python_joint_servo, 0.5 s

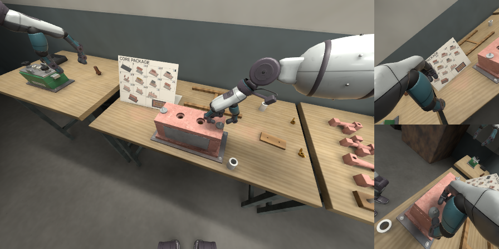R joints 134 57 -119 119 113 -46 -37, 570 -149 181, -5 -7 -100, 7 99 -7, 27, tips 24 25 134, 25 90 135, 8 55 87. L joints 145 77 -107 99 104 -63 -8, 707 461 381, -1 -1 -100, -87 49 0, 69, tips 21 -13 153, 29 -103 155, 6 -103 155. Torso joints 445. Base. Head 0 51. Camera 210 0 614, 63 0 -78, 0 -100 0
right.servo_j([2.344, 0.998, -2.077, 2.085, 1.979, -0.804, -0.642])
right.gripper.move(0.027)
right.move_thumb(0.024, 0.025, 0.134)
right.move_index(0.025, 0.090, 0.135)
right.move_middle(0.008, 0.055, 0.087)
left.servo_j([2.528, 1.338, -1.865, 1.728, 1.808, -1.099, -0.144])
left.gripper.move(0.069)
left.move_thumb(0.021, -0.013, 0.153)
left.move_index(0.029, -0.103, 0.155)
left.move_middle(0.006, -0.103, 0.155)
torso.move(0.445)
base.move(0.000, 0.000, 0.000)
head.move(0.000, 0.891)

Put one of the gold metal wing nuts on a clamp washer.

right.servo_j([2.382, 1.132, -2.062, 2.022, 2.060, -0.916, -0.771])
right.gripper.move(0.018)
right.move_thumb(0.024, 0.032, 0.133)
right.move_index(0.025, 0.083, 0.134)
right.move_middle(0.008, 0.054, 0.091)
left.servo_j([2.508, 1.338, -1.842, 1.728, 1.803, -1.103, -0.141])
